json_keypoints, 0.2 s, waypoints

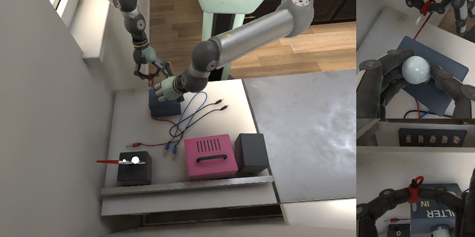R 419 -313 841, 25 12 -96, -32 95 4, 7, tips 0 -15 129, 23 87 141, 0 10 130, -23 78 145. L 523 -232 884, -31 -56 -77, -63 73 -27, 31, tips 0 29 144, 23 -11 146, 0 -20 147, -23 -13 147. Base. Camera 940 -75 1470, -46 -12 -88, -15 99 -6
{"right": {"points": [389.0, -327.4, 956.7, 423.3, -325.5, 840.9, 414.6, -299.7, 841.9], "thumb": [0.0, -14.9, 128.8], "index": [23.0, 86.9, 141.4], "middle": [0.0, 10.1, 130.1], "ring": [-23.0, 78.1, 144.7]}, "left": {"points": [560.4, -165.1, 976.8, 506.8, -213.1, 877.4, 538.9, -250.4, 891.2], "thumb": [0.0, 29.0, 144.4], "index": [23.0, -11.2, 146.4], "middle": [0.0, -19.8, 146.9], "ring": [-23.0, -13.2, 146.8]}, "base": [0.0, 0.0, 0.000]}

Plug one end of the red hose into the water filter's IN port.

{"right": {"points": [387.2, -304.1, 940.7, 420.2, -298.7, 825.0, 413.8, -279.7, 825.8], "thumb": [0.0, -4.0, 122.7], "index": [23.0, 89.0, 140.0], "middle": [0.0, -5.8, 120.0], "ring": [-23.0, 78.5, 144.6]}, "left": {"points": [560.6, -164.5, 976.3, 511.6, -218.2, 879.1, 534.5, -244.7, 889.1], "thumb": [0.0, 14.0, 140.4], "index": [23.0, -4.1, 143.4], "middle": [0.0, -7.9, 143.3], "ring": [-23.0, -3.8, 143.6]}}
